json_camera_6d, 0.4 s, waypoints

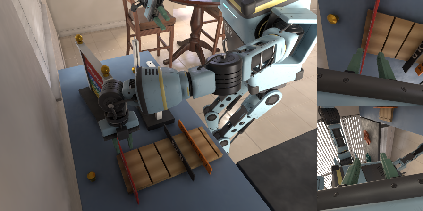R 27 -368 973, 51 82 -26, -30 46 84, 44. L -115 136 725, 5 78 62, 92 -28 28, 33. Base. Camera 761, 0 -72 -70
{"right": {"position": [0.027, -0.368, 0.973], "rotation": [-0.805, 0.350, -0.479, -0.298, 0.458, 0.837], "gripper": 0.044}, "left": {"position": [-0.115, 0.136, 0.725], "rotation": [-0.394, -0.556, 0.731, 0.918, -0.279, 0.283], "gripper": 0.033}, "base": [0.000, 0.000, 0.000]}

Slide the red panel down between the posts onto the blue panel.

{"right": {"position": [0.027, -0.368, 0.973], "rotation": [-0.804, 0.349, -0.481, -0.300, 0.459, 0.836], "gripper": 0.044}, "left": {"position": [-0.116, 0.158, 0.732], "rotation": [-0.394, -0.554, 0.733, 0.918, -0.275, 0.286], "gripper": 0.033}, "base": [0.000, 0.000, 0.000]}
